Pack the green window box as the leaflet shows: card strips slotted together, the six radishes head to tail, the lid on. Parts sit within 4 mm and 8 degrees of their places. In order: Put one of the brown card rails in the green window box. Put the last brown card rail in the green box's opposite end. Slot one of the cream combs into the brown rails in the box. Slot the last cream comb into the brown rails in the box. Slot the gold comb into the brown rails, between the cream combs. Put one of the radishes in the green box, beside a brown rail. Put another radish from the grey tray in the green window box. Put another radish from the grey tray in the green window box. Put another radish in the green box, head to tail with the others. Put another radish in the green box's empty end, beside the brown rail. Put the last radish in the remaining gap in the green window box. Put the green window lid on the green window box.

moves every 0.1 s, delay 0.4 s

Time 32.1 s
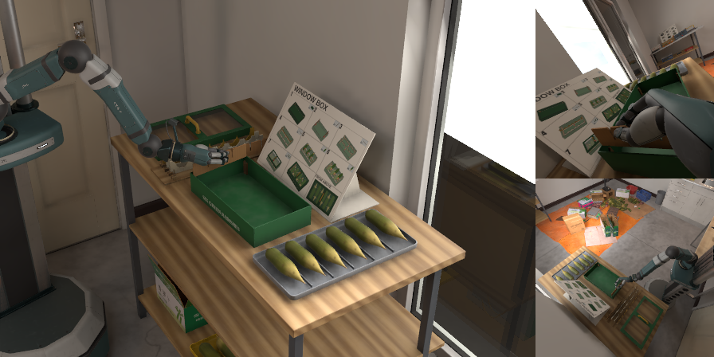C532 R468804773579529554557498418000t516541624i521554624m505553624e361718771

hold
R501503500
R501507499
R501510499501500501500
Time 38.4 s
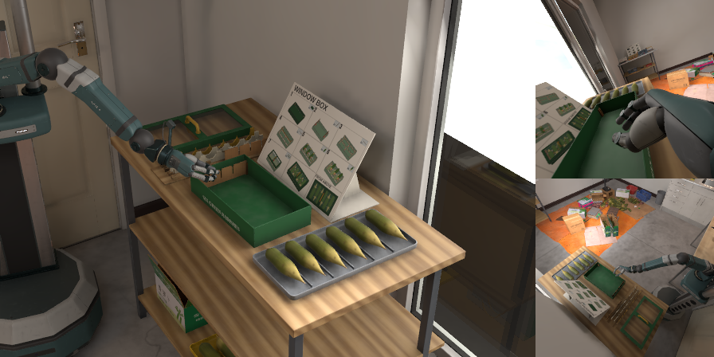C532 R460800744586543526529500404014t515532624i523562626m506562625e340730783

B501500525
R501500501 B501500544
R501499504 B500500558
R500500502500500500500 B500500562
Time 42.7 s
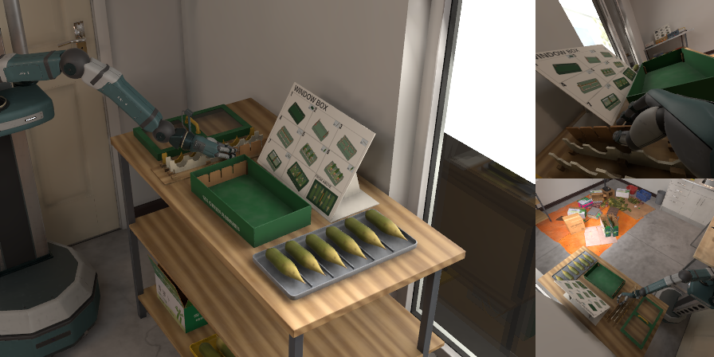C532 R473818805578542547551501414007t515536624i522559625m505558625e349743815

Rt501508498i500497500m500495499
Rt501509497
Rt501511496i500496499m500494497
Rt501512495i500494498m501493496
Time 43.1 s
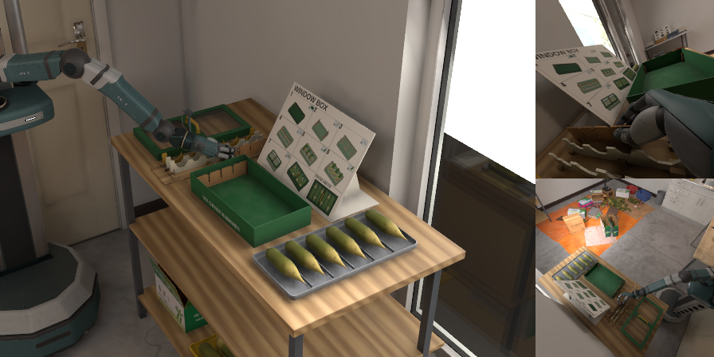C532 R473818805578542547551501414000t516540624i521556624m504555625e349743815

Rt501513495i499493497
hold
R499495500496499498500
R499490500493498496500
R500482500494498497500
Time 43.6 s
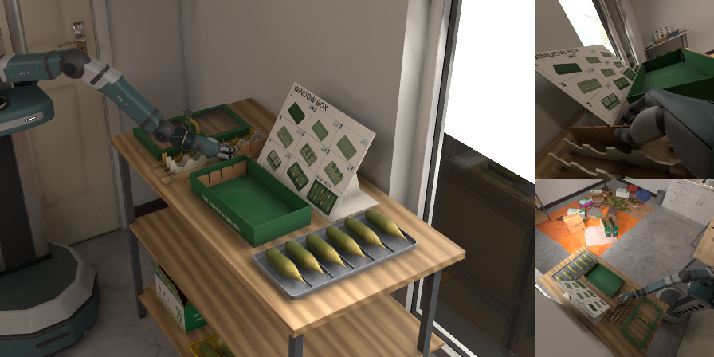C532 R473818805578542547551501414000t516541624i522555625m504555625e349743815

R500478501
R500480501
R500487500
R500494500
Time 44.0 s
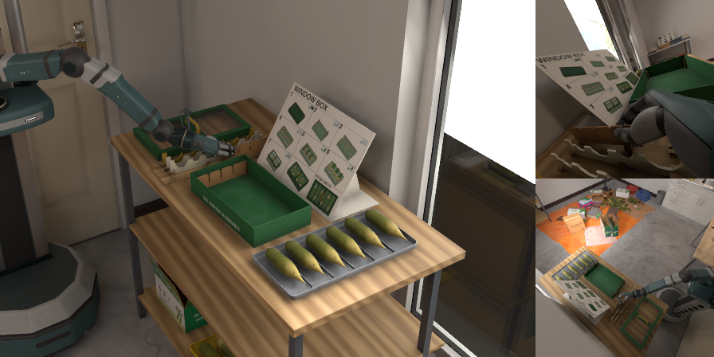C532 R473816805578542545552494415000t516541624i521555625m505554624e349742815

hold
R500499500
R500499500
hold
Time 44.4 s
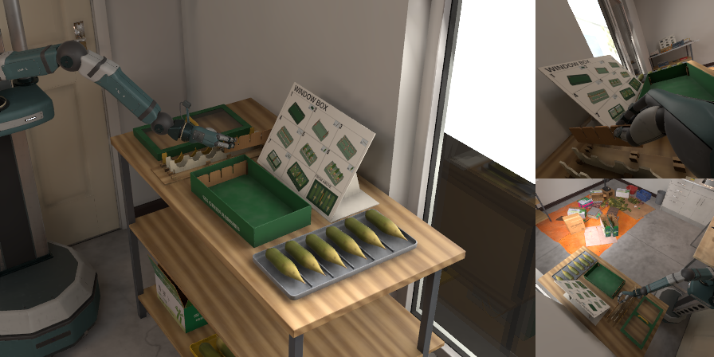C532 R473808805578543545553493415000t516541624i521555625m505554624e347737815

hold
R498484503
R496469509500499499500
R491458522500497499500
R487458534499495499500
R484460543499494499500
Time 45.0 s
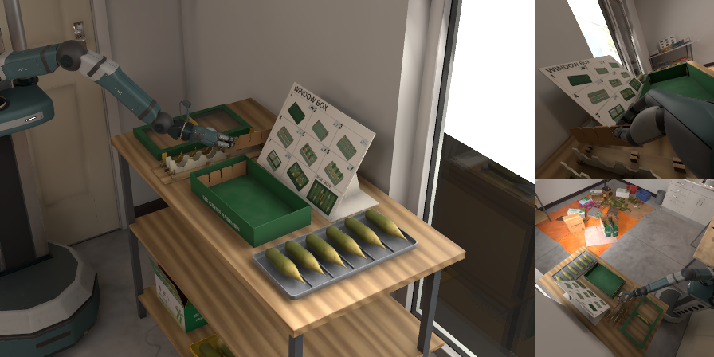C532 R473808805578543545553493415000t516541624i521555625m505554624e347736815

R482467548499493499500
R481474553499492498500
R480481556500492498500
R480484557500491498500
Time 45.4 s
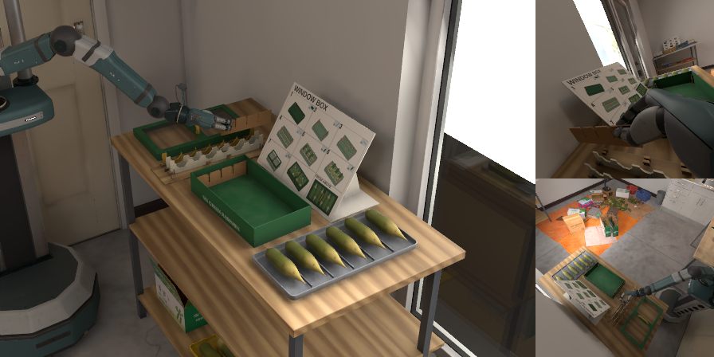C532 R469793813577542548556492417000t516541624i521555625m505554624e342723819

R480484558499491498500
R479485558499491498500
R479487558500491498500
R479497558500491498500
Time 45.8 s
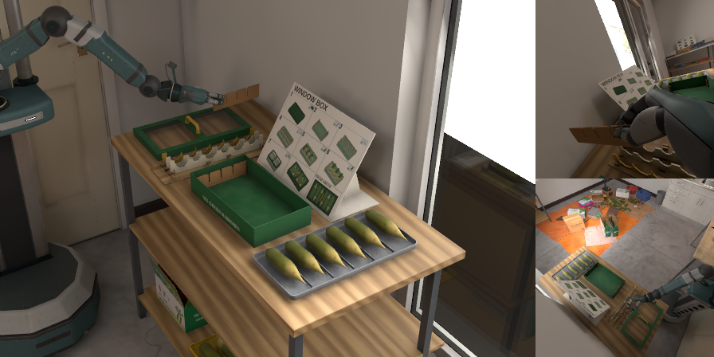C532 R462782831573541554563489423000t516541624i521555625m505554624e335711827

R480509556500491498500
R483516548500492499500t499503499
R487516537500494499500t499504499
R492510521500496499500t499506498
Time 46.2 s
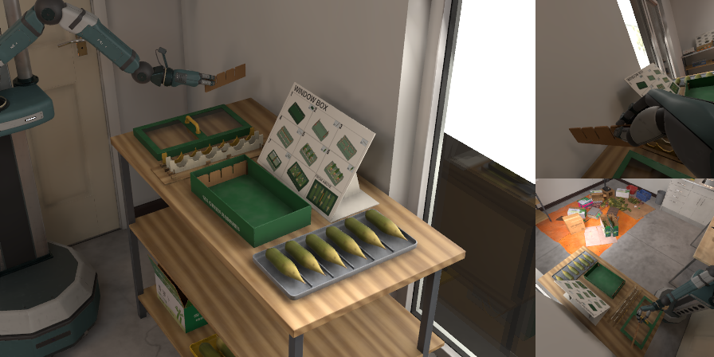C532 R452775858566539564573486433000t516541624i521555625m505554624e329704835

R496504509t500510497
R499500502t500513495m501495497
Rt500514495
R498500499
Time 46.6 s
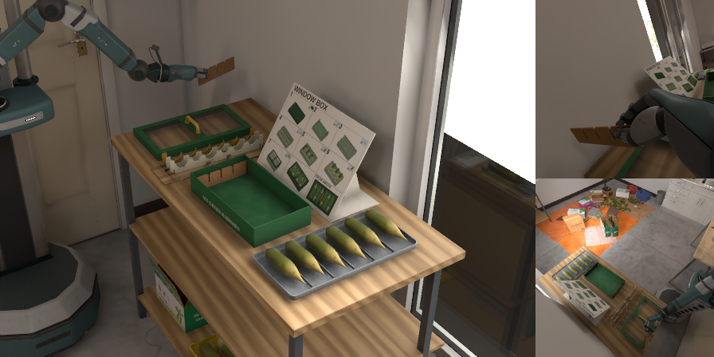C532 R445780878559538571580485442000t516540624i521554624m505553624e329705842

R488503496
R475506493501500501500
R461509490
R453511488501500501500
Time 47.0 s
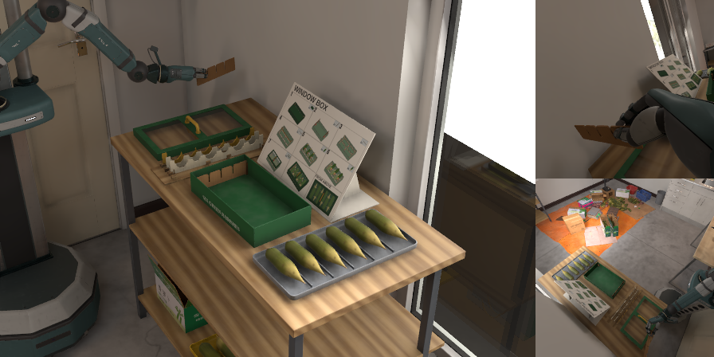C532 R444781880559538572580484443000t516540624i521554624m505552624e330706843

R457511490501500501500
R467509492501500501500
R482505496
R493502499
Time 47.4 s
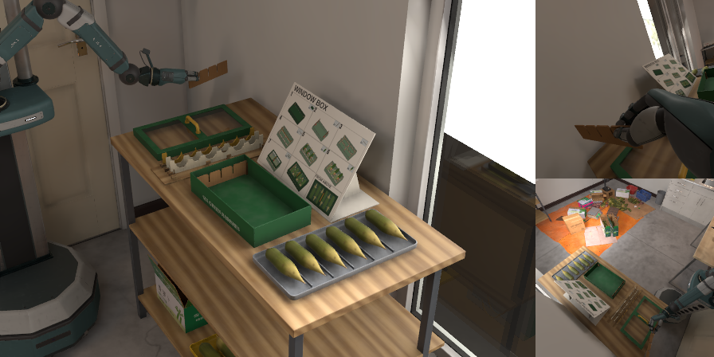C532 R434783877558538572580485442000t516540624i521554624m506552624e326702842

hold
hold
hold
B504500499
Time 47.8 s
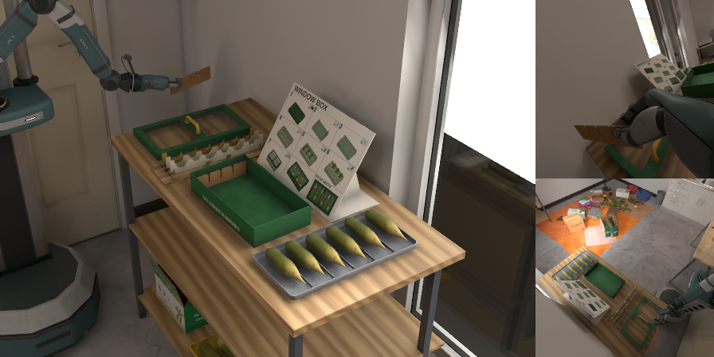C532 R420787873559537572580487442000t516540624i521554624m506552624e323698841

B510500498
B518500496
B525500495
B532500493
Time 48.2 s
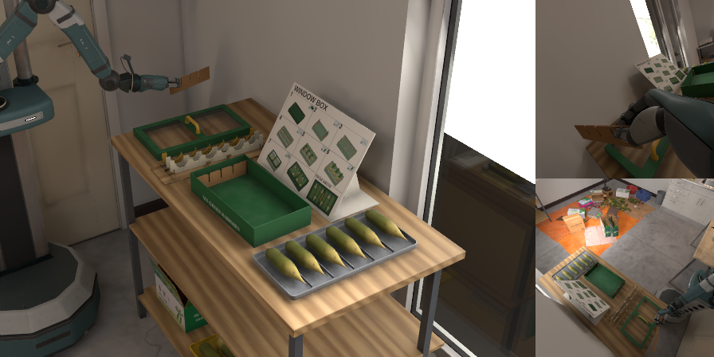C532 R420787874558537572580487442000t516540624i521554624m506552624e322698841

R500500500 B539500492
B545500491
B550500490
B556499488
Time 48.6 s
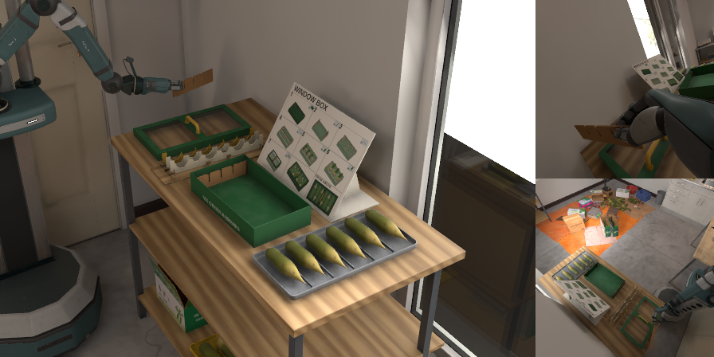C532 R424787867559538571580487441000t516540624i521554624m506552624e326698835

B561499487
B565499487
B568499487
B570499486
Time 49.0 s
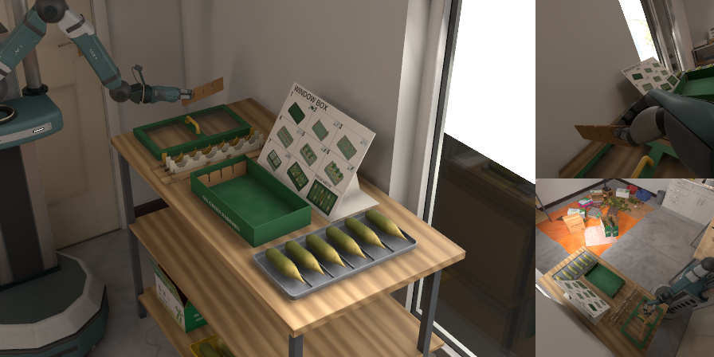C532 R435787847561538570578487439000t516540624i521554624m506552624e336698818

B572499487
B574499486
B575499485
B574499485
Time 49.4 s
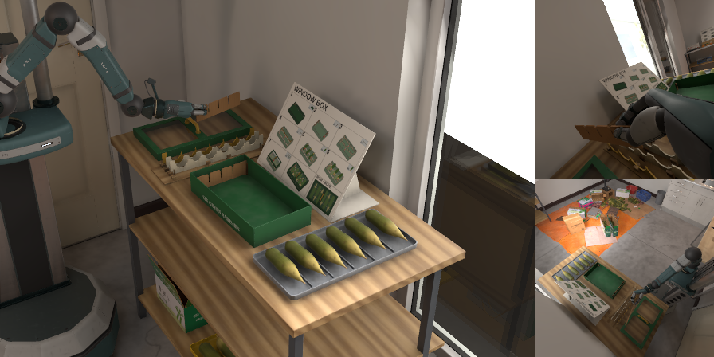C532 R450787818564538567576487436000t516540624i521554624m506552624e350698792

B573499486
B570499486
B568499487
B565499487
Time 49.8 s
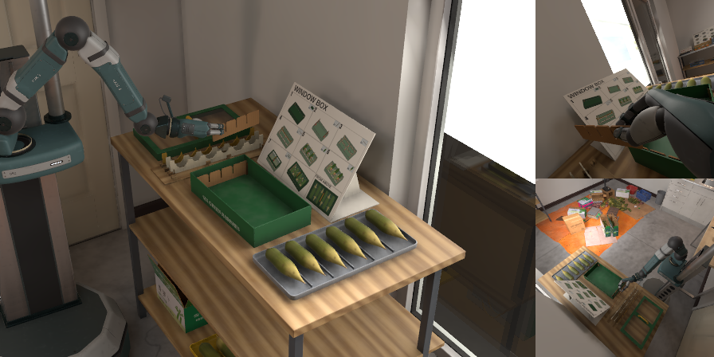C532 R466787783566538565573487433000t516540624i521554624m506552624e365698762

B561499488
B556499489
B551499491
B545500492
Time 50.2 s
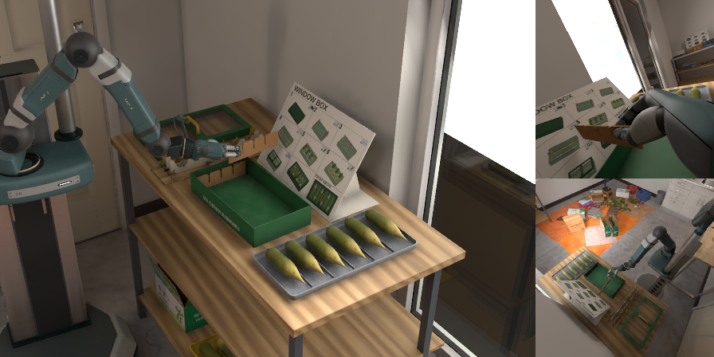C532 R480787749569537562570487430000t516540624i521554624m506552624e378698733

B539500493
B532500493
B525500494
B518500496
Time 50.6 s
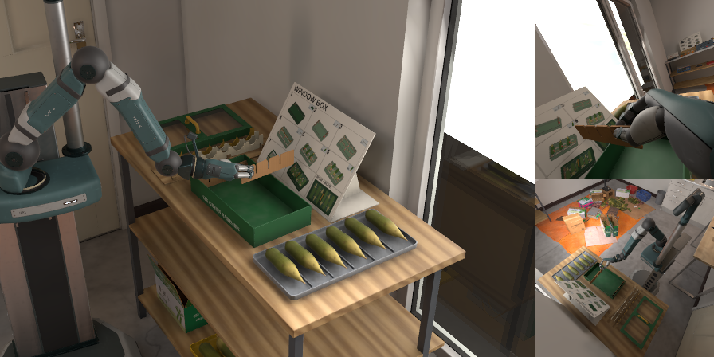C532 R490787721571537560568487427000t516540624i521554624m506552624e388698708

B511500498
hold
hold
hold
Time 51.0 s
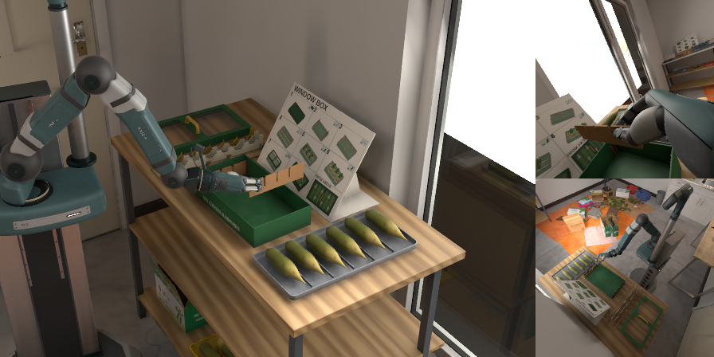C532 R495787706572537558566487426000t516540624i521554624m506552624e393698694

hold
hold
hold
hold
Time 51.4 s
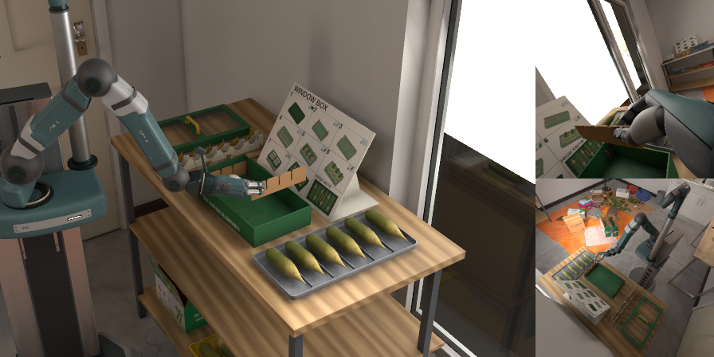C532 R496787702572537558566487426000t516540624i521554624m506552624e394698691

B504500496
B512500488
B516500484
B511500488
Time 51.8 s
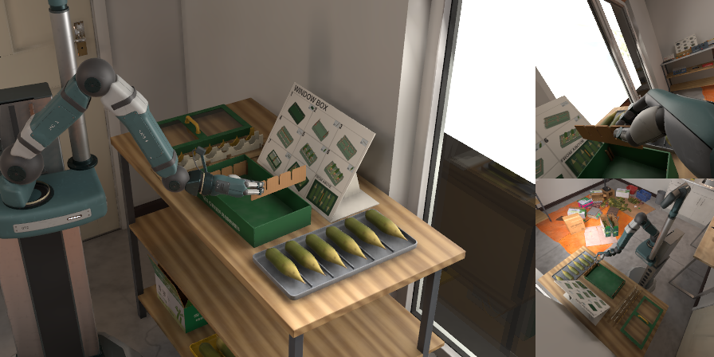C532 R496787702572537558566487426000t516540624i521554624m506552624e394698691

hold
hold
hold
hold
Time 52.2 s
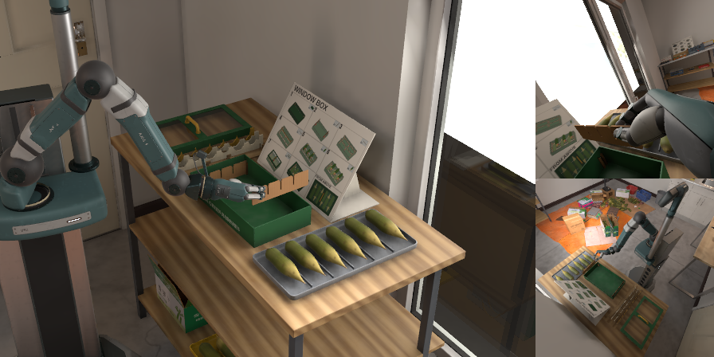C532 R498787694574537556564487424000t516540624i521554624m506552624e395698686

hold
hold
R499508501500500499500
R499518502500500497500
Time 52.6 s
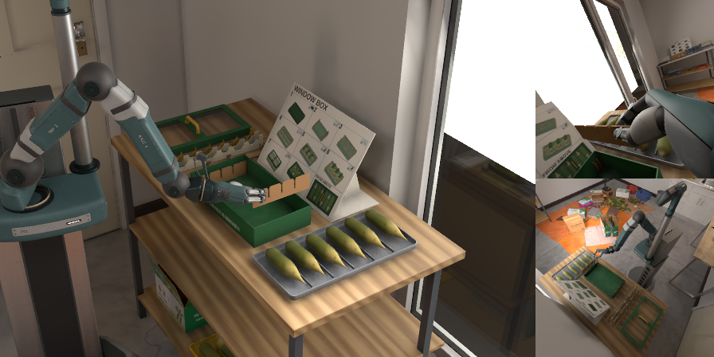C532 R498787692574537555563487424000t516540624i521554624m506552624e395698684

R498526503500499496500
R498528503500499495500
R498520502
R499511502501500498500
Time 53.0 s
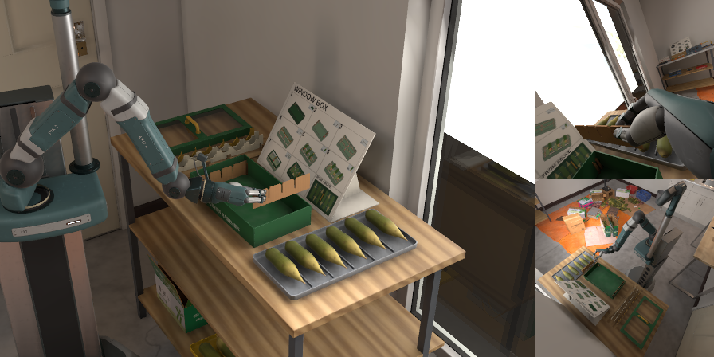C532 R498788692574537555563487424000t516540624i521554624m506552624e396699684

R499504501
R499503500
R500502500
hold
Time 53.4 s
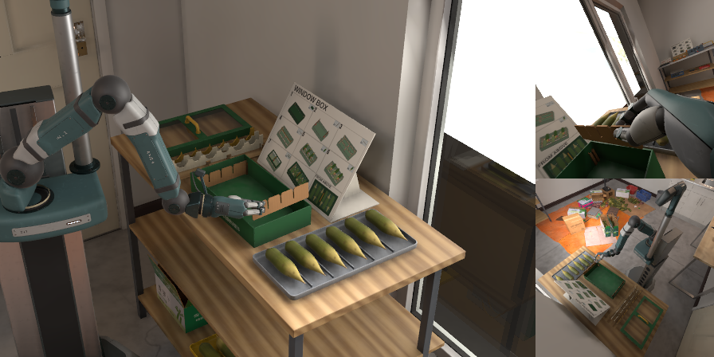C532 R497798693576533556563483424000t516540624i521554624m506552624e404708685

hold
hold
R500501501
R500503501
